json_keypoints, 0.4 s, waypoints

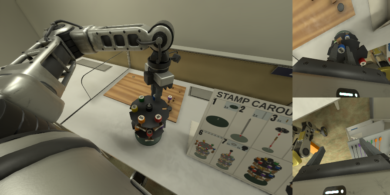R 57 -571 282, 0 0 -100, 0 -100 0, 110. L 372 158 208, 0 0 -100, -55 -83 0, 22. Base. Head 31 45. Camera 110 43 481, 61 37 -70, 52 -85 0
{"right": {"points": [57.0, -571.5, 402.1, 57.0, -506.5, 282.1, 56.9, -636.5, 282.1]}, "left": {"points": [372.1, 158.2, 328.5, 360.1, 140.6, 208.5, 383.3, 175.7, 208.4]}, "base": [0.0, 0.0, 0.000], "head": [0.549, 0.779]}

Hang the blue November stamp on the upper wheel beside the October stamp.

{"right": {"points": [57.1, -571.6, 402.1, 57.1, -506.6, 282.1, 57.1, -636.6, 282.1]}, "left": {"points": [371.1, 146.8, 328.4, 368.0, 136.8, 208.4, 373.5, 156.5, 208.4]}, "head": [0.547, 0.779]}
